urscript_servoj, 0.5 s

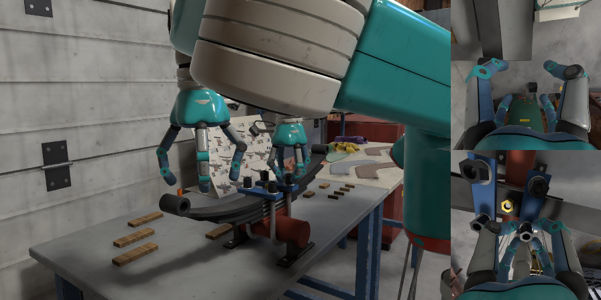R joints 88 21 -65 96 -92 98 40, 383 17 175, 0 0 -100, -63 -78 0, 30, tips 0 -22 123, 22 0 123, 0 22 123, -21 0 123. L joints 71 89 -49 118 -73 99 -93, 375 367 256, -1 -1 -100, -78 -63 1, 77, tips 0 45 123, 45 0 123, 0 -45 123, -45 0 123. Torso joints 426. Base. Camera 77 765 381, 54 -83 -17, -84 -54 -3
servoj([1.5292, 0.3595, -1.1295, 1.6710, -1.6073, 1.7077, 0.7013]) # right
rq_move(193) # right
set_thumb([0.000, -0.022, 0.123]) # right
set_index([0.022, 0.000, 0.123]) # right
set_middle([0.000, 0.022, 0.123]) # right
set_ring([-0.021, 0.000, 0.123]) # right
servoj([1.2305, 1.5502, -0.8526, 2.0558, -1.2790, 1.7273, -1.6216]) # left
rq_move(100) # left
set_thumb([0.000, 0.045, 0.123]) # left
set_index([0.045, 0.000, 0.123]) # left
set_middle([0.000, -0.045, 0.123]) # left
set_ring([-0.045, 0.000, 0.123]) # left
set_torso([0.426])
set_base([0.000, 0.000, 0.0000])

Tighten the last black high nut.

servoj([1.5452, 0.3675, -1.1506, 1.6704, -1.5928, 1.6859, -0.4442]) # right
set_index([0.022, 0.000, 0.124]) # right
servoj([1.2296, 1.5509, -0.8528, 2.0556, -1.2794, 1.7266, -1.6226]) # left
set_base([0.000, 0.000, -0.0001])
